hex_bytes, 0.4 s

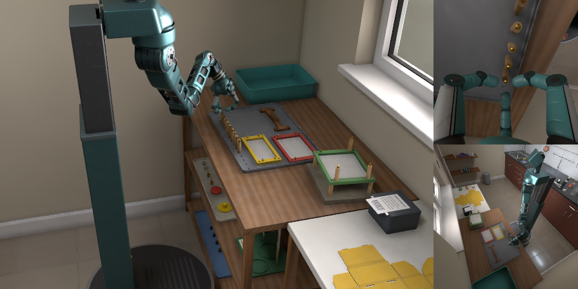R 27 987 1904, 0 100 0, -100 0 6, 28, tips 0 -22 136, 19 11 136, -19 11 136. Base. Camera 1056, 0 52 85, 100 0 0

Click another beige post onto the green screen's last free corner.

808808936800800800DFF8008418047D47E180582F7EB804800800800
